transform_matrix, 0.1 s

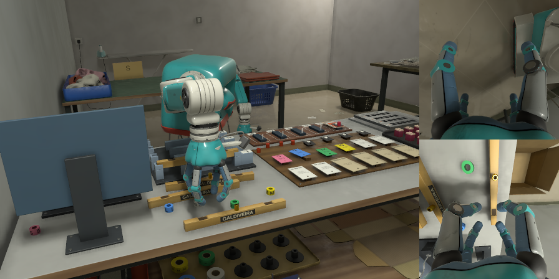R 263 -844 886, 2 -5 -100, -22 -97 4, 40, tips 0 -27 123, 27 0 123, 0 27 123, -27 0 123. L 147 400 545, -1 1 -100, 57 -82 -1, 126, tips 0 73 123, 73 0 123, 0 -73 123, -73 0 123. Base. Camera 444 -1483 1241, -25 91 -33, 97 24 -4
right matrix: 0.975 -0.223 0.021 0.263 -0.222 -0.974 -0.049 -0.844 0.032 0.043 -0.999 0.886; gripper: 0.040; thumb: 0.000 -0.027 0.123; index: 0.027 0.000 0.123; middle: 0.000 0.027 0.123; ring: -0.027 0.000 0.123
left matrix: 0.825 0.565 -0.006 0.147 0.565 -0.825 0.008 0.400 0.000 -0.010 -1.000 0.545; gripper: 0.126; thumb: 0.000 0.073 0.123; index: 0.073 0.000 0.123; middle: 0.000 -0.073 0.123; ring: -0.073 0.000 0.123
base: 0.000 0.000 0.000

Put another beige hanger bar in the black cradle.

right matrix: 0.974 -0.223 0.033 0.284 -0.221 -0.974 -0.053 -0.840 0.044 0.044 -0.998 0.880; index: 0.026 0.000 0.123; ring: -0.026 0.000 0.123
left matrix: 0.825 0.565 -0.006 0.147 0.565 -0.825 0.008 0.400 0.000 -0.010 -1.000 0.544
